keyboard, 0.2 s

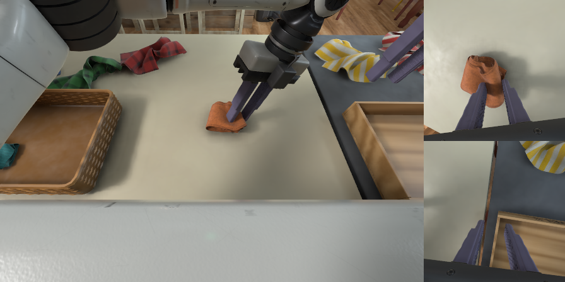R 355 229 290, -7 100 0, 100 7 -1, 39. L 66 331 265, -32 94 -9, 89 33 31, 30. Base. Head 0 60. Camera 1145, 0 87 50, 100 0 0

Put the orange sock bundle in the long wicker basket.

L> d8 r4 w2 i1 e2 l4 z18
